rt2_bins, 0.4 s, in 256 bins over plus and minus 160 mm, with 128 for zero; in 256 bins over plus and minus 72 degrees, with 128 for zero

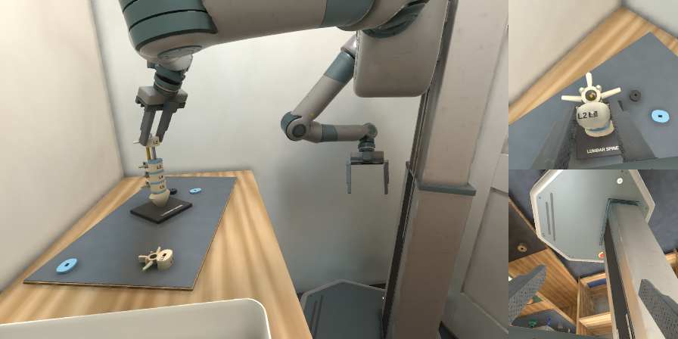R 45 -220 767, -10 52 -85, -99 0 12, 128. L 681 276 1047, 53 -9 -84, -18 -98 0, 44. Base. Camera 111 863 1192, 36 -88 -31, -93 -37 -2

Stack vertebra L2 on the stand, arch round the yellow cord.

0 128 128 128 128 128 128 0 129 128 105 128 128 128 187 128 128 128
